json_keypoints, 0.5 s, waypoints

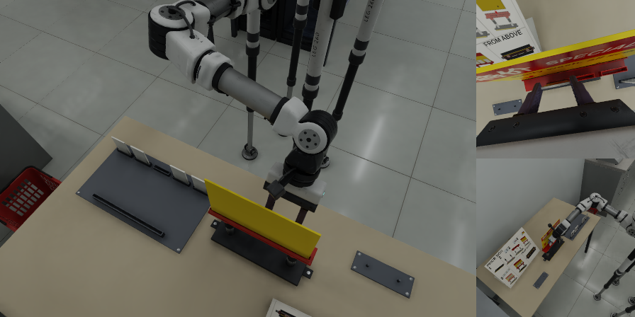R 609 492 213, 40 14 -91, 36 -93 1, 55. Base. Camera 833 645 869, -33 -43 -84, -76 64 -3
{"arm": {"points": [560.8, 474.7, 321.5, 595.2, 526.7, 212.4, 621.8, 456.9, 213.1]}, "base": [0.0, 0.0, 0.000]}

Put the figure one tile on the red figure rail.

{"arm": {"points": [562.2, 474.0, 322.5, 595.0, 527.7, 213.3, 622.4, 455.7, 213.3]}, "base": [-0.3, 0.3, 0.000]}
